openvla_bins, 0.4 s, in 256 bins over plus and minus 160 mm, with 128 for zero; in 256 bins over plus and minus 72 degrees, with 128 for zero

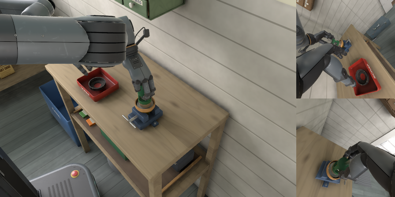R -14 -31 905, 4 69 73, 47 63 -62, 44, tips 16 16 124, 26 77 125, 6 75 125, -14 43 56. L -268 -130 988, 25 45 85, -76 -46 47, 86, tips 17 5 124, 28 -98 125, 6 -98 124, -13 -40 66. Base. Camera 788, -4 -69 -73

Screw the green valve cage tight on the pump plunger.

128 128 128 126 103 101 134 128 123 128 128 132 128 128 132 128 128 128 128 128 128 128 128 128 128 231 128 128 128 128 128 128 128 128 128 128 128 128 128 128 128
